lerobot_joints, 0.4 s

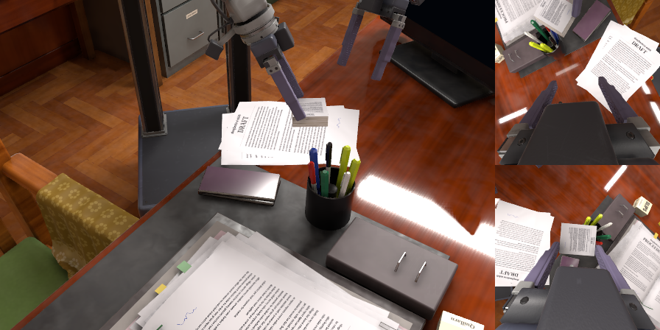R joints -18 133 197 21 -71 -66, 795 158 216, 21 43 -88, 97 -19 14, 69. L joints 20 98 118 26 -81 -88, 700 301 215, 30 -36 -88, -89 -44 -13, 80. Torso joints 717. Camera 1514 -30 729, -74 10 -66, 15 99 -2
{"right_j1.pos": -18.0, "right_j2.pos": 133.4, "right_j3.pos": 197.0, "right_j4.pos": 21.2, "right_j5.pos": -70.6, "right_j6.pos": -66.2, "right_grip.pos": 86, "left_j1.pos": 20.5, "left_j2.pos": 98.0, "left_j3.pos": 118.1, "left_j4.pos": 26.4, "left_j5.pos": -80.7, "left_j6.pos": -88.2, "left_grip.pos": 100, "t1.pos": 716.5}

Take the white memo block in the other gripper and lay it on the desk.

{"right_j1.pos": -19.5, "right_j2.pos": 126.9, "right_j3.pos": 189.7, "right_j4.pos": 25.5, "right_j5.pos": -73.1, "right_j6.pos": -81.4, "right_grip.pos": 74, "left_j1.pos": 19.3, "left_j2.pos": 95.9, "left_j3.pos": 115.9, "left_j4.pos": 24.8, "left_j5.pos": -79.0, "left_j6.pos": -92.4, "left_grip.pos": 100, "t1.pos": 716.5}
